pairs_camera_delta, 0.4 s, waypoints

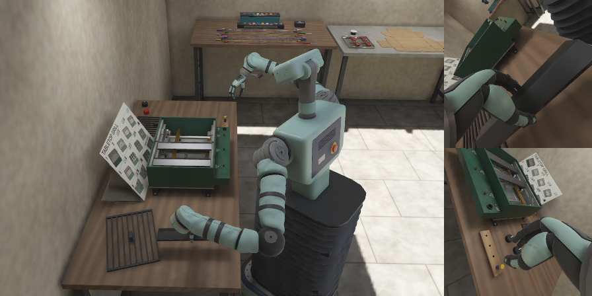R 82 -282 2010, -1 80 59, -87 28 -40, 27, tips 12 20 104, 17 59 105, 3 59 105. L -112 321 1405, 0 81 59, 0 59 -81, 51, tips 13 -7 105, 18 -70 105, 4 -71 105. Base. Camera 1176, 1 -81 -59

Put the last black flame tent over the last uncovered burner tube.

R: position x=+0 y=+0 z=+0 grip=+1 thumb thumb_x=+0 thumb_y=+0 thumb_z=+0 index index_x=+0 index_y=+0 index_z=+0 middle middle_x=+0 middle_y=-1 middle_z=+0 | L: position x=-29 y=-123 z=+74 rotation rx=+0.4 ry=-0.1 rz=+0.1 grip=-15 thumb thumb_x=+1 thumb_y=-13 thumb_z=-1 index index_x=+0 index_y=+8 index_z=-1 middle middle_x=+0 middle_y=+5 middle_z=-1 | base forward=+0 left=+0 turn_left=+0.0
